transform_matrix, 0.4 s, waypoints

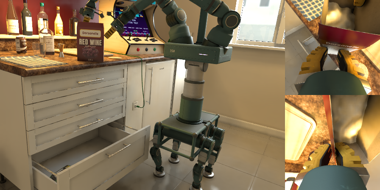R 529 -581 930, 25 -13 -96, 68 73 8, 3. L 475 -436 888, 47 -49 -74, -72 -69 0, 26. Camera 1549 598 936, -79 -54 -28, -58 81 6
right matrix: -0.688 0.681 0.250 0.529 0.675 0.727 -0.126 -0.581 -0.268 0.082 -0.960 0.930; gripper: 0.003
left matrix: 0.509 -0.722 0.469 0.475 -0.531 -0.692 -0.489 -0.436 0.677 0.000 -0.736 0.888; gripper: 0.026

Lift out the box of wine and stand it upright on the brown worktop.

right matrix: -0.687 0.681 0.252 0.546 0.675 0.727 -0.124 -0.601 -0.268 0.084 -0.960 0.931; gripper: 0.000
left matrix: 0.503 -0.718 0.481 0.498 -0.519 -0.696 -0.496 -0.459 0.691 0.000 -0.723 0.889; gripper: 0.025
